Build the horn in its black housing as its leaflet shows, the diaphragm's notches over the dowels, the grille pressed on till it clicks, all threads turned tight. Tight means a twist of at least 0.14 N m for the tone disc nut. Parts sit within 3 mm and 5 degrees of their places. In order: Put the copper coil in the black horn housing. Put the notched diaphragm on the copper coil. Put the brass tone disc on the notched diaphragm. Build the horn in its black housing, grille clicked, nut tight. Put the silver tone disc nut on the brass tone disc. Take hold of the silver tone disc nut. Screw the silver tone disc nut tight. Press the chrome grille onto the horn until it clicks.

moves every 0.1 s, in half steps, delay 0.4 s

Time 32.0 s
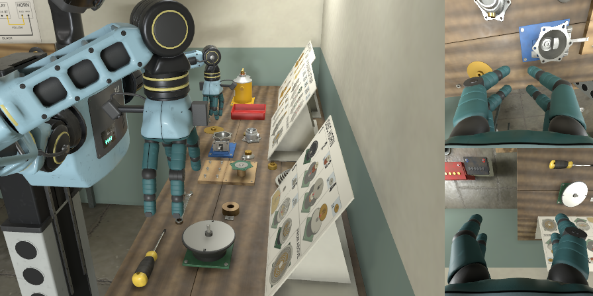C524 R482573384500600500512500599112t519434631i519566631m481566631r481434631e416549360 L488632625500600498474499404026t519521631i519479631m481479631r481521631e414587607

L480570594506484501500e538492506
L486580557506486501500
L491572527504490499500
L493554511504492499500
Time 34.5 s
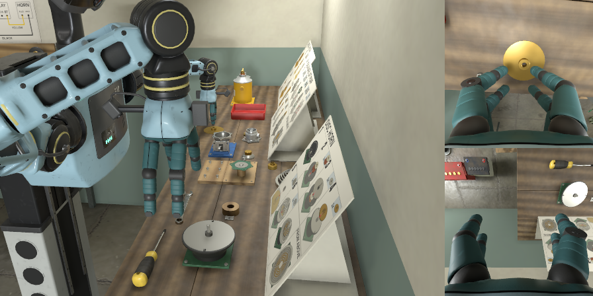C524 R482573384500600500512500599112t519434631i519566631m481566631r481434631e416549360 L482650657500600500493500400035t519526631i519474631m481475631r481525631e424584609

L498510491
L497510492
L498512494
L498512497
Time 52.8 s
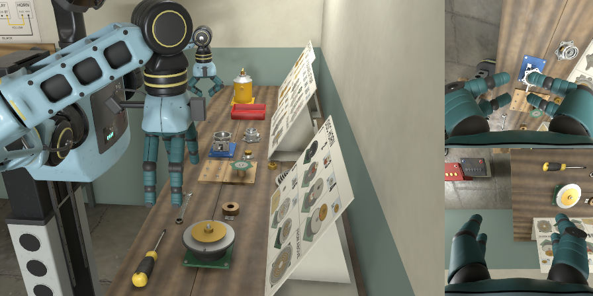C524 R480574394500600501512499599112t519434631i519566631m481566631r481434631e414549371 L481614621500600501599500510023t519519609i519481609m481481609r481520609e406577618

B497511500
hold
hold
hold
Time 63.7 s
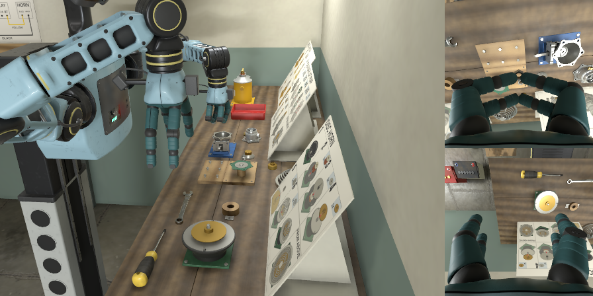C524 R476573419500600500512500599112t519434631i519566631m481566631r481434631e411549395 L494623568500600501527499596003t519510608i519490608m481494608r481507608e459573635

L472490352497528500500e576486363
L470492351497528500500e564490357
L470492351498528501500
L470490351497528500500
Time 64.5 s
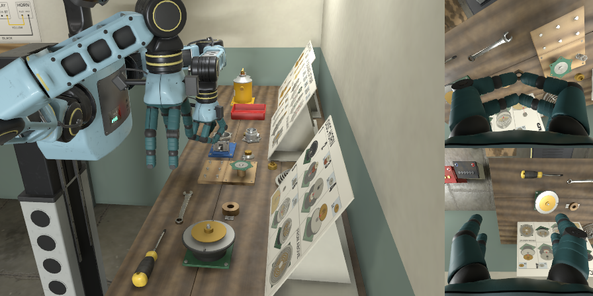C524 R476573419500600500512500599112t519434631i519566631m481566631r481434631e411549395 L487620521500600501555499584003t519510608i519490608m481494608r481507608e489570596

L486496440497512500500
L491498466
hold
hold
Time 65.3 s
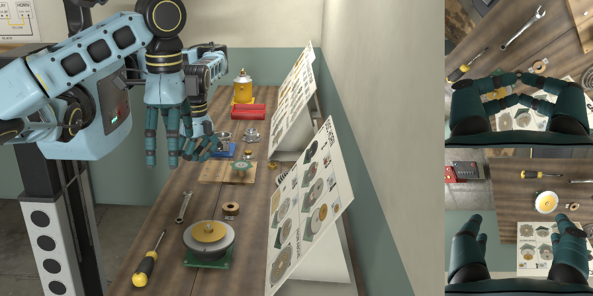C524 R476573419500600500512500599112t519434631i519566631m481566631r481434631e411549395 L482618491500600501570499571003t519510608i519490608m481494608r481507608e491569567

hold
L498498504
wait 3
L497500502 B500499500
B502493500
B506481500
B510467500
B513457500
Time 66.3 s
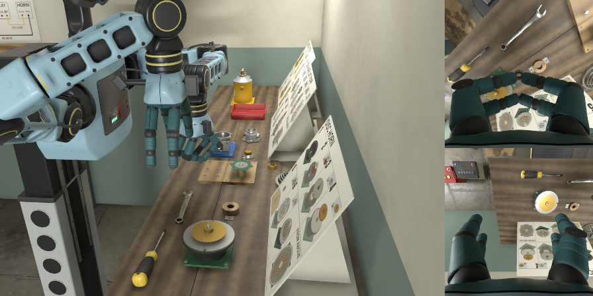C524 R476573419500600500512500599112t519434631i519566631m481566631r481434631e411549395 L482618491500600500570500571003t519510608i519490608m481494608r481507608e491569567

B515452500
B516452500
Li500504498m500503499r500497499 B514456501
B511465501
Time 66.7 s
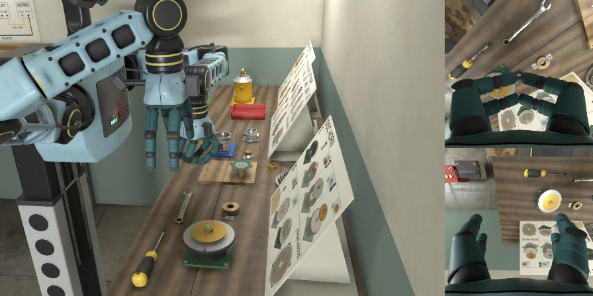C524 R478573413500600499512501599112t519434631i519566631m481566631r481434631e412549387 L483618485500600500570500571003t519510608i519490608m481494608r481507608e492569559

B508476500
B504489500
hold
hold
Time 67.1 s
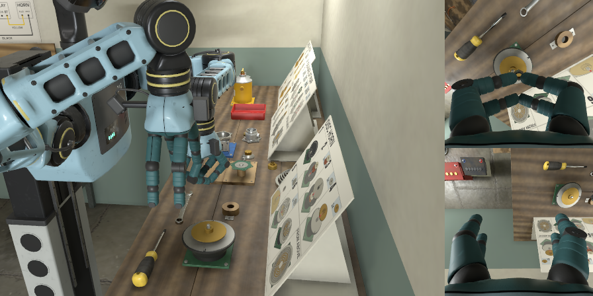C524 R482574389500600501512499599112t519434631i519566631m481566631r481434631e416549366 L487618461500600501570499571003t519510608i519490608m481494608r481506608e496569538

hold
hold
hold
hold
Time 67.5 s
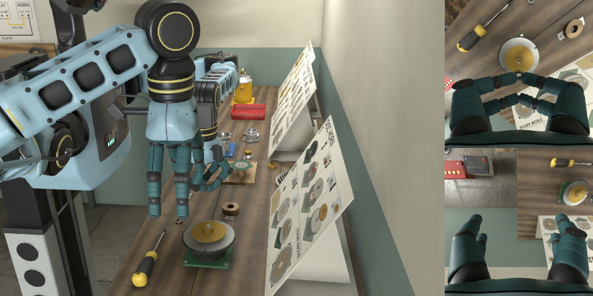C524 R483573383500600500512500599112t519434631i519566631m481566631r481434631e418549359 L488618455500600501570500571003t519510608i519490608m481494608r481506608e497569532

hold
hold
L503516500500494500500
L509536495500488500500
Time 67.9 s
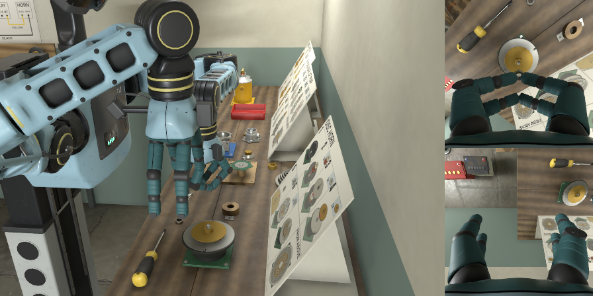C524 R483573383500600500512500599112t519434631i519566631m481566631r481434631e418549359 L488618455500600501570500571003t519510608i519490608m481494608r481506608e497569531

L517566489500480500500
L519586488499472498500
L515592491497472500500
L508584497497474500500
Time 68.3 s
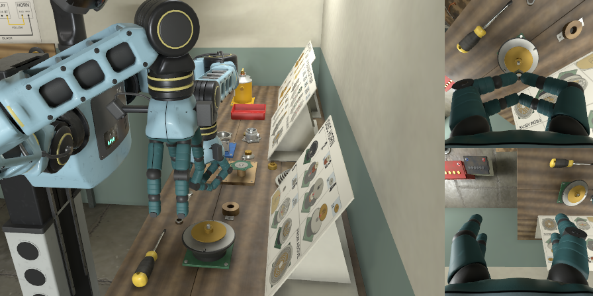C524 R483573384500600500512500599112t519434631i519566631m481566631r481434631e418549359 L488618456500600500569500572003t519510608i519490608m481494608r481506608e497569531

L503566500499480498500
L500548503499484498500
L498528501
hold
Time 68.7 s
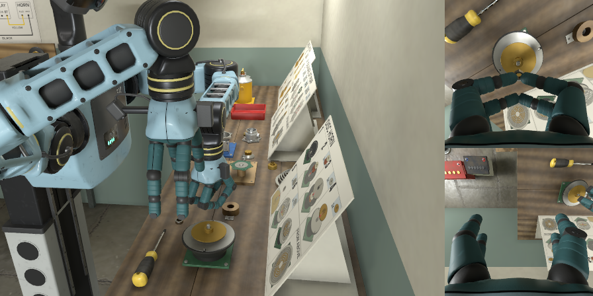C524 R483573383500600500512500599112t519434631i519566631m481566631r481434631e418549359 L491630453500600501560500580003t519510608i519490608m481494608r481506608e497574530

hold
hold
hold
hold
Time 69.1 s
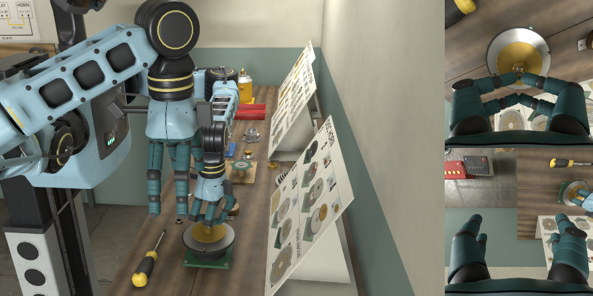C524 R483573383500600500512500599112t519434631i519566631m481566631r481434631e418549359 L492639453500600500552500586003t519510608i519490608m481494608r481506608e497578529

L500500503
hold
L501502504
L500502503
L500504503t500498499i500504496
L498506501
L498506501
L498506501
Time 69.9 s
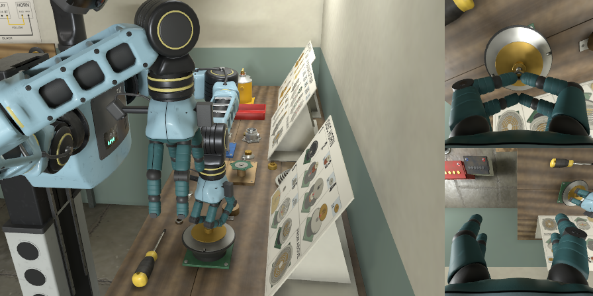C524 R483573383500600500512500599112t519434631i519566631m481566631r481434631e418549359 L492640453500600500551500586003t519510608i519490608m481494608r481506608e497579530

L497506502
L497506502
L498506504i500503499
L500506503
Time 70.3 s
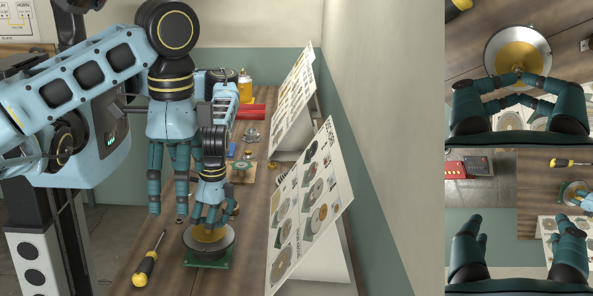C524 R483573383500600500512500599112t519434631i519566631m481566631r481434631e418549359 L492641453500600500551500586003t519510609i519491607m481494608r481506608e497579530

hold
hold
hold
L497502500500524500500t500497498i500506497m500505497r500495497
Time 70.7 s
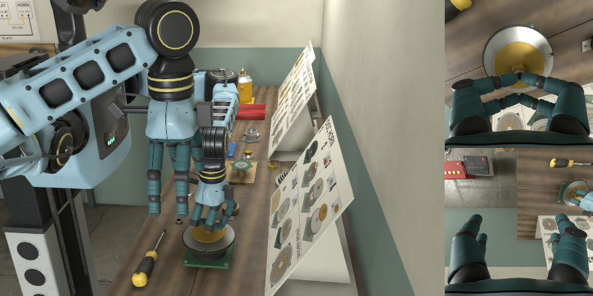C524 R483573383500600500512500599112t519434631i519566631m481566631r481434631e418549359 L492642453500600500551500586003t519510609i519491607m481494608r481506608e497580530

L495504496500550500500t500496498
L489504493500586500500
L484504492500614500500
L479504493500634500500
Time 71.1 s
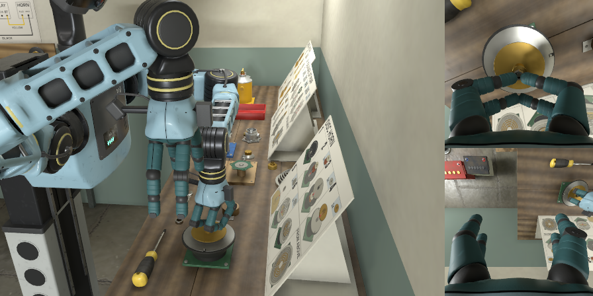C524 R483573383500600500512500599112t519434631i519566631m481566631r481434631e418549359 L492643453500600500551500586003t519510609i519490608m481494608r481506608e497580529

L476504496499644498500i500506496m500505496
L474504500499648498500
L474504505500648500500
L475504510500648500500
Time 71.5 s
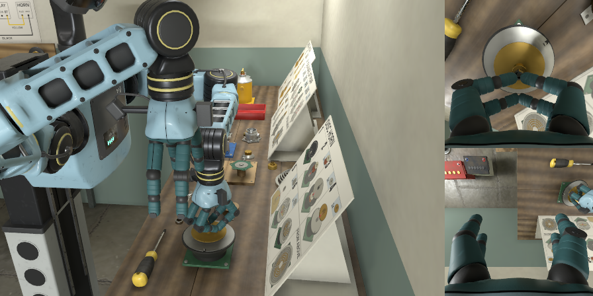C524 R483573383500600500512500599112t519434631i519566631m481566631r481434631e418549359 L491643452500600500585500553003t519510609i519490608m481494608r481506608e496579528

L475504514498648501500
L479504519498648501500
L482504522498648501500
L485504527500648500500
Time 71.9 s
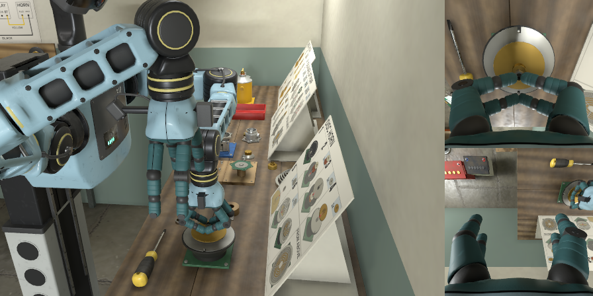C524 R483573383500600500512500599112t519434631i519566631m481566631r481434631e418549359 L487643451500600500597500476003t519510609i519490608m481494608r481506608e496578527

L489504529500648500500
L495504529500648500500
L499504528501648502500
L504504528501648502500
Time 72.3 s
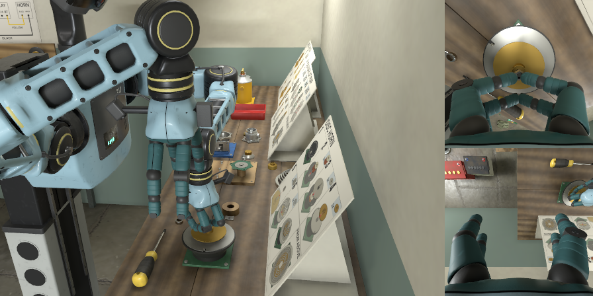C524 R483573383500600500512500599112t519434631i519566631m481566631r481434631e418549359 L484643453500600500550500413003t519510609i519490608m481494608r481506608e497577528

L508504527501648502500
L513504523500648500500
L516504521500648500500
L519504515500648500500
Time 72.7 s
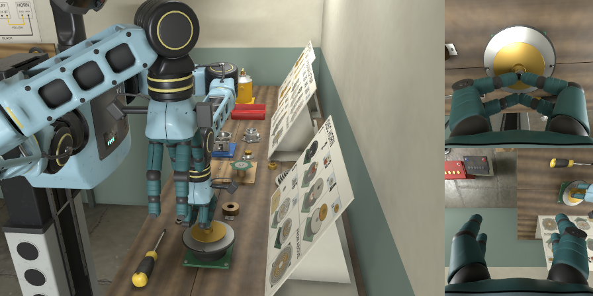C524 R483573383500600500512500599112t519434631i519566631m481566631r481434631e418549359 L484643457500600500471500404003t519510609i519491607m481494608r481506608e497576531

L521504511502648499500
L522504508502648499500
L522504503502648499500
L522504498502648499500
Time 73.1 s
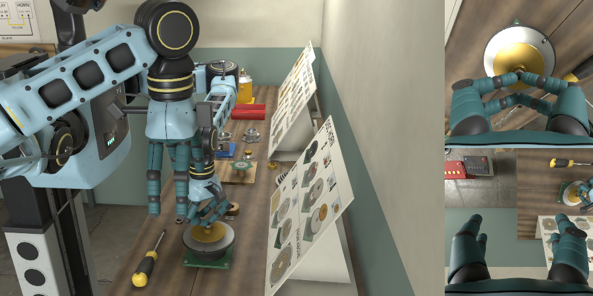C524 R483573383500600500512500599112t519434631i519566631m481566631r481434631e418549359 L486643459500600500410500456003t519510609i519491607m481494608r481506608e498575534

L521504494500648500500
L517504489500648500500
L513504487500644500500
L510504487502624499500
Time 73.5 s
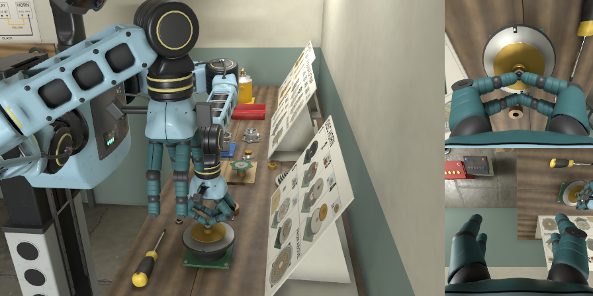C524 R483573383500600500512500599112t519434631i519566631m481566631r481434631e418549359 L490643459500600500406500535003t519510609i519490608m481494608r481506608e498574535

L505504491500598497500
L504502495499562498500
hold
hold
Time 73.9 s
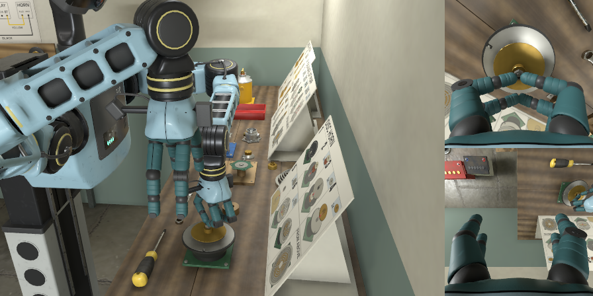C524 R483573383500600500512500599112t519434631i519566631m481566631r481434631e418549359 L492643457500600500459500591003t519509609i519490607m481494608r481506608e498574533

hold
hold
hold
Lt500498499i500505497m500504498r500496498
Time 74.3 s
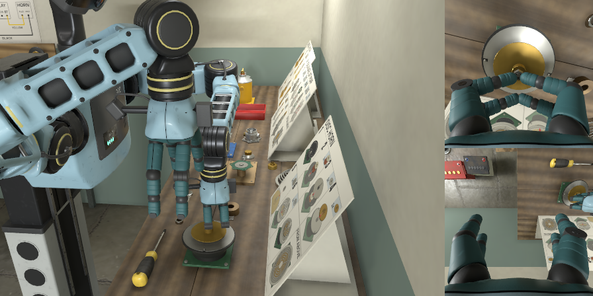C524 R483573383500600500512500599112t519434631i519566631m481566631r481434631e418549359 L493643456500600499492500600003t519509609i519490608m481494608r481506608e497574532

L501500504t500499500i500502499m500501499r500499499
L501500504502496499500t500501500i500499500m500499500r500501500
L499500506502488499500t500504500i500497500m500497500r500503500
L499500508500466500500t500506500i500495500m500495500r500505500
L494500512500440500500t500507500i500491500m500491500r500509500
L491502517500404500500i500496501
L488504520500376500500m500494500
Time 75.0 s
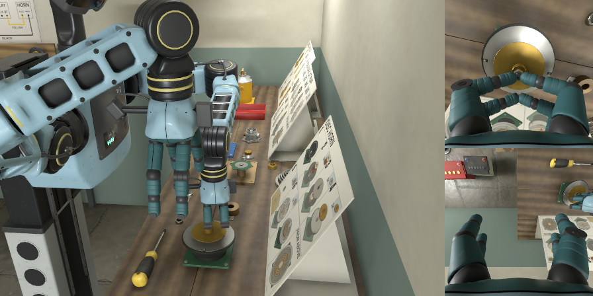C524 R483573383500600500512500599112t519434631i519566631m481566631r481434631e418549359 L493643456500600500493500600004t519509608i519489608m481493609r481507609e497574532

L483504521500358500500
L481502518500348500500
L478500514500344500500r500501500
L475500510500344500500
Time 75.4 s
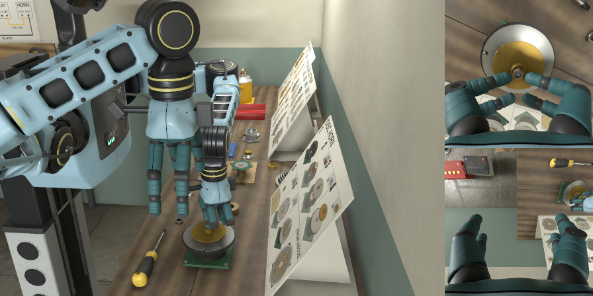C524 R483573383500600500512500599112t519434631i519566631m481566631r481434631e418549359 L493643457500600500465500594018t519516609i519483608m481486609r481514609e498574533

L472500504500344500500
L473500498500344500500e499500493
L475500494500344500500
L479500489500344500500
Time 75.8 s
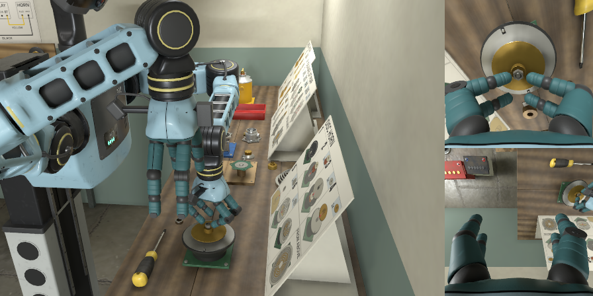C524 R483573383500600500512500599112t519434631i519566631m481566631r481434631e418549359 L490644460500600500408500539018t519517609i519483609m481483609r481516609e498575535

L481498485500344500500
L485498481500342500500
L490498480500342500500
L496500478500344500500
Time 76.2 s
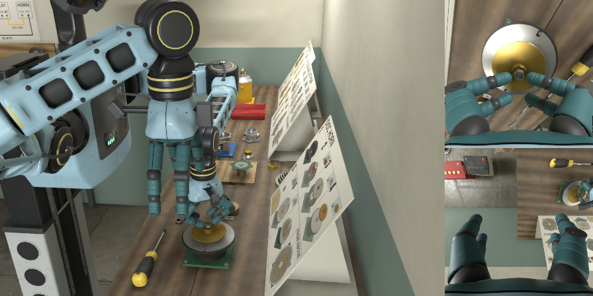C524 R483573383500600500512500599112t519434631i519566631m481566631r481434631e418549359 L486644460500600500410500456018t519517609i519483609m481483609r481517609e498575534

L501500479500344500500
L506500478500344500500
L510498480500344500500
L513498485500344500500
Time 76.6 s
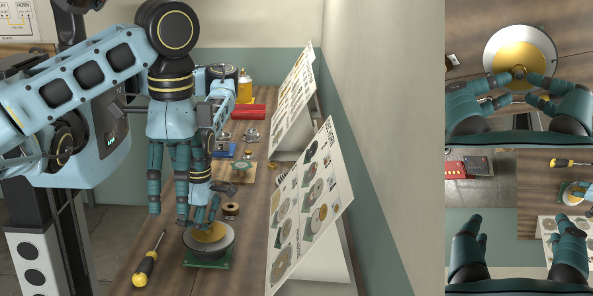C524 R483573383500600500512500599112t519434631i519566631m481566631r481434631e418549359 L484644457499600500476500403018t519517609i519483609m481483609r481517609e497577531

L517498489502344499500
L521500494502344499500
L522500498500344500500
L521500501499348498500
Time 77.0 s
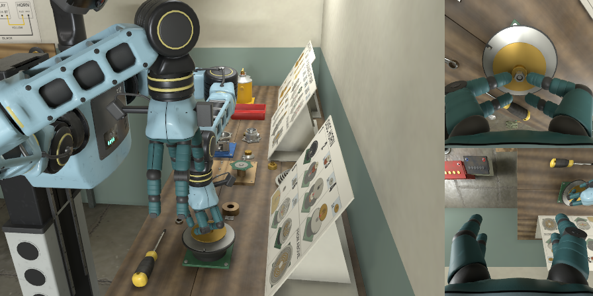C524 R483573383500600500512500599112t519434631i519566631m481566631r481434631e418549359 L485644453499600500558501419018t519517609i519483609m481483609r481517609e497578528

L519500505499370498500
L515498506500398500500
L509498505500436500500
hold
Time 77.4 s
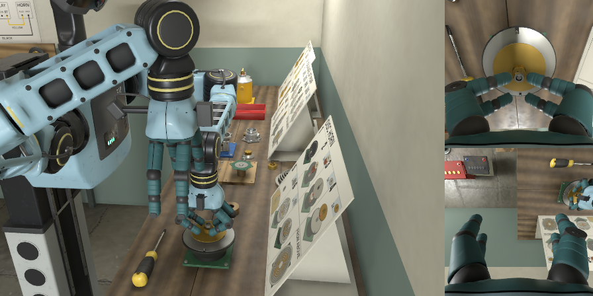C524 R483573383500600500512500599112t519434631i519566631m481566631r481434631e418549359 L488644451499600500600501491018t519517609i519483609m481483609r481517609e496580527

hold
hold
hold
hold
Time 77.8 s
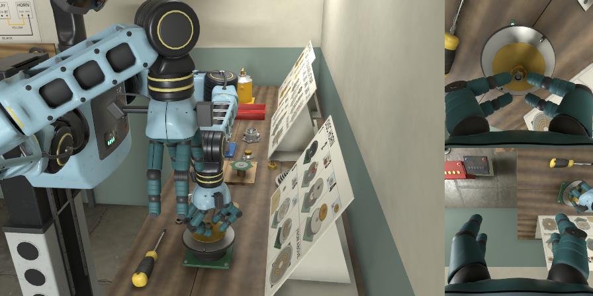C524 R483573383500600500512500599112t519434631i519566631m481566631r481434631e418549359 L491644452500600500586501551018t519517609i519483609m481483609r481517609e496581528

Lt500496500i500505500m500505500r500495500
hold
Lt500496500i500505500r500495500
Lt500496500i500499500m500505500r500495500
Lt500496500i500499500m500505500r500495500
Lr500495501
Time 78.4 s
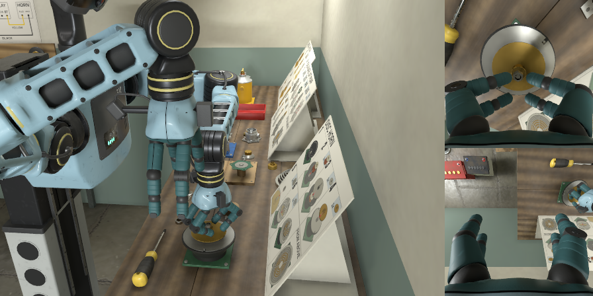C524 R483573383500600500512500599112t519434631i519566631m481566631r481434631e418549359 L491644452500600500583500556016t519516609i519484609m481484609r481516609e496581528

Lt500501500m500505500r500495500
L497500502m500505500r500496500
Lt500497498i500505497m500503498r500497497
hold
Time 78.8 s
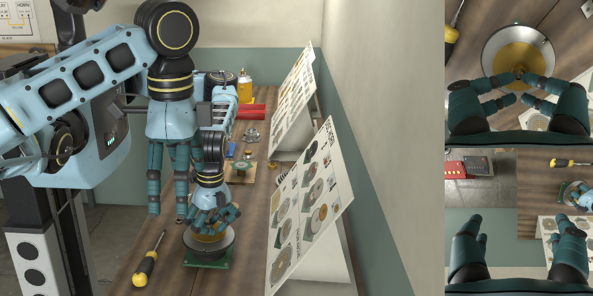C524 R483573383500600500512500599112t519434631i519566631m481566631r481434631e418549359 L491644452500600500583500555009t519511609i519486609m481490609r481510609e496581528

L497500502500504500500r500497497
L494500499500526500500i500503499m500502498
L489500499500556500500
L483500498499590498500
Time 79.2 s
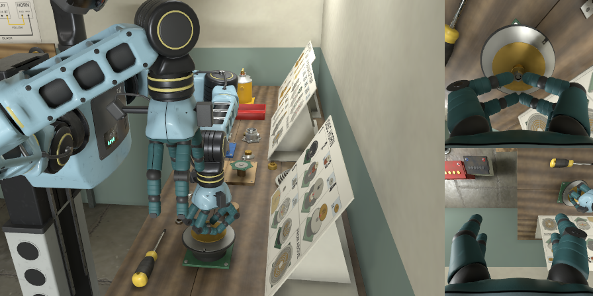C524 R483573383500600500512500599112t519434631i519566631m481566631r481434631e418549359 L491644452500600500583500555008t519511608i519487608m481494609r481506609e496581528

L479502499499618498500
L476502501500634500500
L475502504500642500500
L475502510500644500500
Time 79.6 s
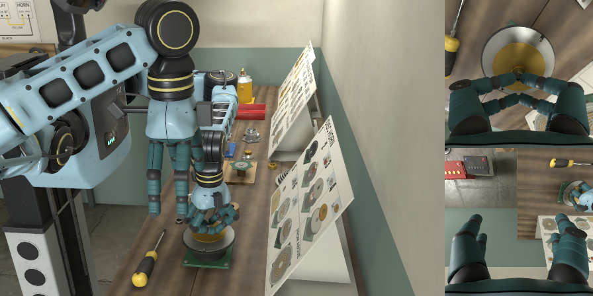C524 R483573383500600500512500599112t519434631i519566631m481566631r481434631e418549359 L490644452500600500592500540004t519509607i519489607m481493608r481506608e496580528

L477502513498646501500
L479502519498646501500
L482502522500646500500
L487502525500646500500
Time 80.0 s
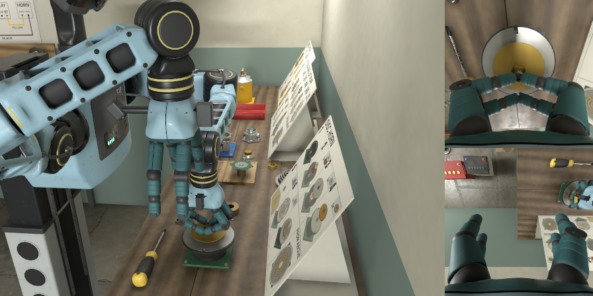C524 R483573383500600500512500599112t519434631i519566631m481566631r481434631e418549359 L487644451500600500595500470004t519509608i519489607m481493608r481506608e496579527

L491502527500646500500
L495502526501646502500
L499502528501646502500
L505502526500646500500
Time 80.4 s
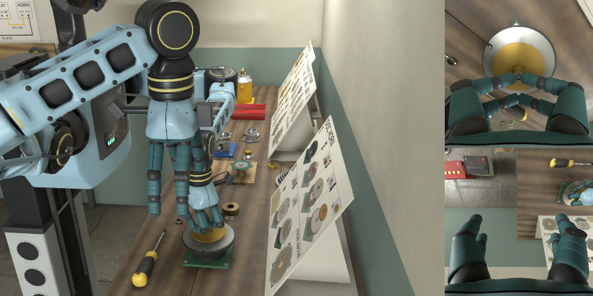C524 R483573383500600500512500599112t519434631i519566631m481566631r481434631e418549359 L484644453500600500544500410004t519510608i519489607m481493608r481506608e497578528

L510504525500646500500
L514504522500646500500
L518504519501646502500t500497499i500502499m500503498r500496497
L519504515501646502500
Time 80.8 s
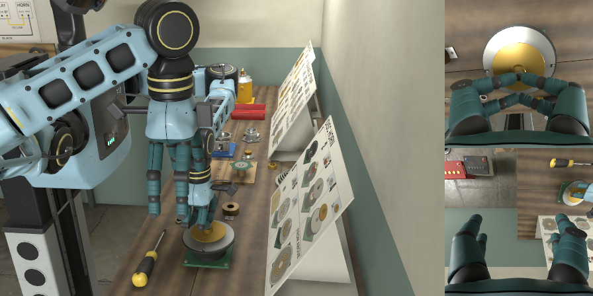C524 R483573383500600500512500599112t519434631i519566631m481566631r481434631e418549359 L484644457500600501466501406004t519510608i519490607m481493608r481506608e497577531

L521504511500646500500t500497499i500503498m500504497r500495496
L523504507500646500500i500504498m500505496
L524502502500646500500t500496498r500494496
L523502497500646500500i500505497m500506496
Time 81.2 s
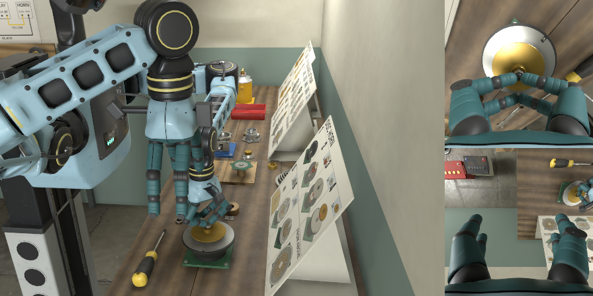C524 R483573383500600500512500599112t519434631i519566631m481566631r481434631e418549359 L486644459500600500409500459004t519510607i519490607m481493608r481506608e498575534

L519504492500646500500
L517504489502646499500t500495497i500507496m500507495r500493495
L515504486502642499500
L510504487502622499500t500494497i500508495m500508494r500492494
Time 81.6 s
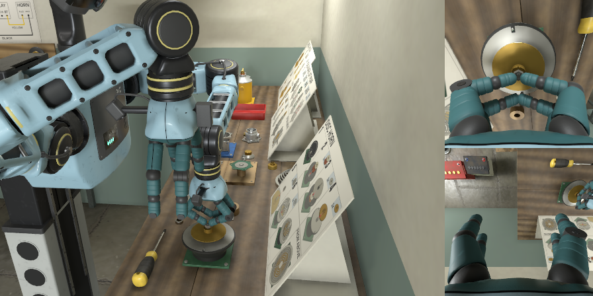C524 R483573383500600500512500599112t519434631i519566631m481566631r481434631e418549359 L490644460500600500407500537004t519509607i519489607m481494607r481505608e498575535

L505504491500594500500
L504504495499560498500t500494496i500509494m500509493r500491493
hold
Lt500493496i500511493m500510493r500490492
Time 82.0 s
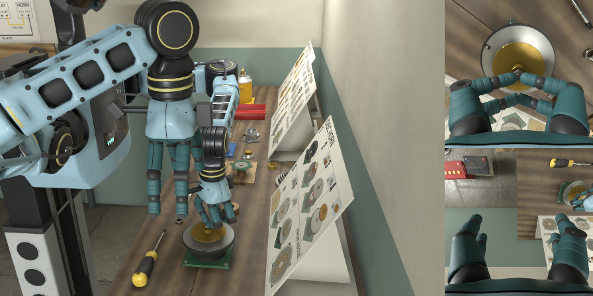C524 R483573383500600500512500599112t519434631i519566631m481566631r481434631e418549359 L492644457500600500461500592004t519509607i519489607m481494607r481505608e498575533

hold
Lt500492495i500512492m500511492r500489491
Lt500492494i500513491m500511491r500488490
Lt500494495i500510493m500509493r500491492
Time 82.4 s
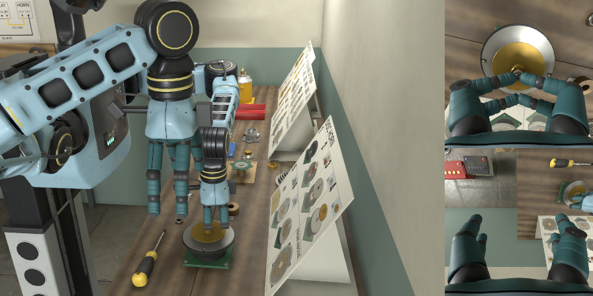C524 R483573383500600500512500599112t519434631i519566631m481566631r481434631e418549359 L493644456500600500493500600004t519509607i519489607m481494607r481505608e497575532

L500502503t500498499i500504498m500503498r500497498
Lt500501500i500499500m500499500r500501500
L501500504500496500500t500503500i500496500m500497500r500503500
L501500504500488500500t500506500i500494500m500495499r500505499
L499500508500466500500t500509501i500491501m500491500r500509500
L496500511500438500500t500506501i500495502m500492501r500509501
L491500517500404500500i500500501
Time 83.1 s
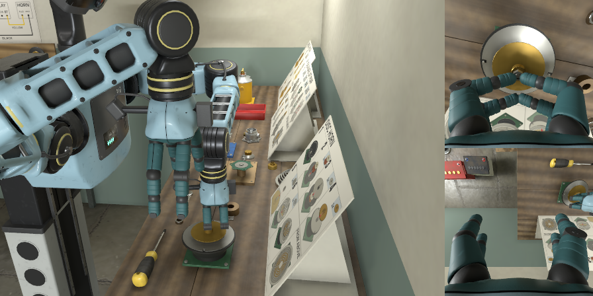C524 R483573383500600500512500599112t519434631i519566631m481566631r481434631e418549359 L493644456500600500494500600004t519509607i519489607m481493608r481506608e497574531

L488502520500376500500t500500501i500502501m500497501
L485502519500358500500
L481500518500348500500
L478500514500344500500
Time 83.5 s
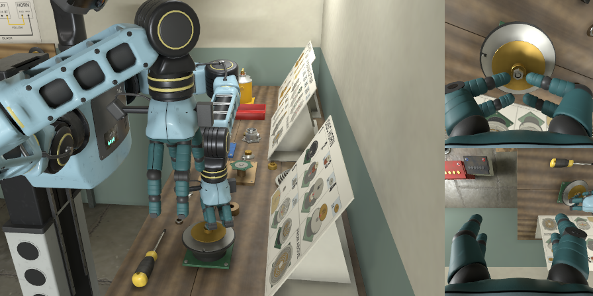C524 R483573383500600500512500599112t519434631i519566631m481566631r481434631e418549359 L493644457500600500473500596020t519517608i519481608m481485608r481515609e497575532

L475498510500344500500e500498500
L474498505500344500500
L473498498500344500500
L475500494500344500500
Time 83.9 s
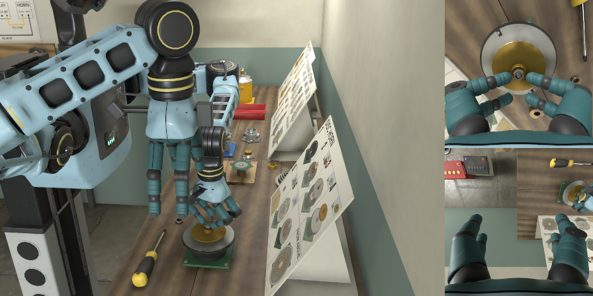C524 R483573383500600500512500599112t519434631i519566631m481566631r481434631e418549359 L491644460500600500413500550018t519517609i519483609m481483609r481517609e498575534

L477500490500342500500
L481500485500342500500
L485500481500342500500
L490500480500344500500
